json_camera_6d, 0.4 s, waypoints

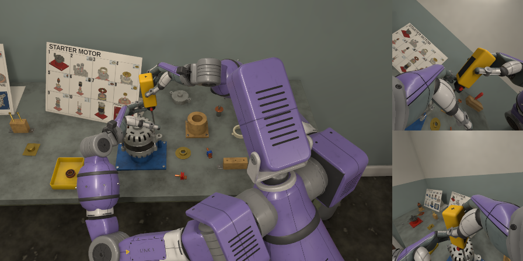R -147 -129 1156, -70 60 39, -37 -77 53, 34, tips 25 28 127, 20 79 127, 3 74 128, -13 70 123. L -146 -51 1193, 89 -8 45, 38 68 -63, 96, tips 15 12 123, 21 -106 124, 4 -107 125, -13 -107 122. Base. Camera 1151, 2 -68 -73
{"right": {"position": [-0.147, -0.129, 1.156], "rotation": [-0.615, -0.223, -0.756, -0.369, -0.766, 0.527], "gripper": 0.034, "thumb": [0.025, 0.028, 0.127], "index": [0.020, 0.079, 0.127], "middle": [0.003, 0.074, 0.128], "ring": [-0.013, 0.070, 0.123]}, "left": {"position": [-0.146, -0.051, 1.193], "rotation": [0.259, -0.728, -0.635, 0.378, 0.681, -0.627], "gripper": 0.096, "thumb": [0.015, 0.012, 0.123], "index": [0.021, -0.106, 0.124], "middle": [0.004, -0.107, 0.125], "ring": [-0.013, -0.107, 0.122]}, "base": [0.000, 0.000, 0.000]}

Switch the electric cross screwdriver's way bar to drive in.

{"right": {"position": [-0.147, -0.129, 1.155], "rotation": [-0.611, -0.224, -0.759, -0.370, -0.767, 0.524], "gripper": 0.019, "thumb": [0.019, 0.067, 0.111], "index": [0.021, 0.062, 0.124], "middle": [0.004, 0.062, 0.124], "ring": [-0.012, 0.061, 0.121]}, "left": {"position": [-0.145, -0.048, 1.191], "rotation": [0.260, -0.727, -0.635, 0.375, 0.682, -0.628], "gripper": 0.096, "thumb": [0.015, 0.013, 0.123], "index": [0.022, -0.102, 0.125], "middle": [0.004, -0.106, 0.125], "ring": [-0.013, -0.107, 0.121]}, "base": [0.000, 0.000, 0.000]}
